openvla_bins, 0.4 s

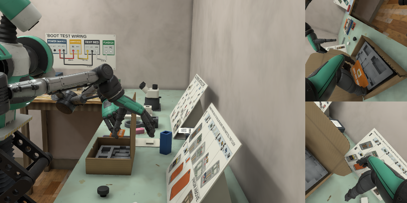R -66 103 1039, -3 97 22, 97 -3 25, 96, tips 15 -12 123, 21 106 124, 4 106 125, -13 107 122, -28 104 102. L -141 123 1277, 43 88 19, 1 -21 98, 57, tips 15 3 125, 15 -93 126, 6 -45 63, -10 -42 56, -22 -42 51. Base. Camera 1285, 2 -98 -22

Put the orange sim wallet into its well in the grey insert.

128 128 128 128 128 128 255 128 128 128 128 128 128 128 128 128 128 128 128 128 128 128 136 170 112 130 130 128 112 128 128 128 128 128 128 128 128 128 128 128 128 128 128 128 128 128 128
